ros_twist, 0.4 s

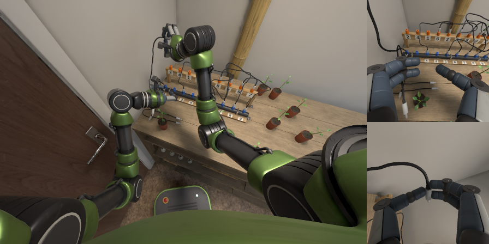R 724 -12 1278, 92 38 -8, 20 -29 94, 5, tips 0 -11 126, 12 10 130, -12 12 130. L 560 5 1125, 75 -43 -50, -52 -86 -3, 28, tips 0 23 130, 12 -22 131, -12 -22 131. Base. Camera 101 -9 1608, 50 -7 -86, -13 -99 0

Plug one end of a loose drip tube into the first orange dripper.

right_twist: {linear: {x: -0.005, y: -0.058, z: 0.171}, angular: {x: 1.12, y: 0.26, z: -0.98}}
right_gripper: {position: 0.000}
right_thumb: {thumb_x: 0.000, thumb_y: 0.000, thumb_z: 0.000}
right_index: {index_x: 0.000, index_y: 0.000, index_z: 0.000}
right_middle: {middle_x: 0.000, middle_y: 0.000, middle_z: 0.000}
left_twist: {linear: {x: 0.041, y: -0.034, z: -0.065}, angular: {x: -0.08, y: -0.38, z: 0.16}}
left_gripper: {position: 0.028}
left_thumb: {thumb_x: 0.000, thumb_y: 0.000, thumb_z: 0.000}
left_index: {index_x: 0.000, index_y: 0.000, index_z: 0.000}
left_middle: {middle_x: 0.000, middle_y: 0.000, middle_z: 0.000}
cmd_vel: {linear: {x: 0.000, y: 0.000}, angular: {z: 0.000}}
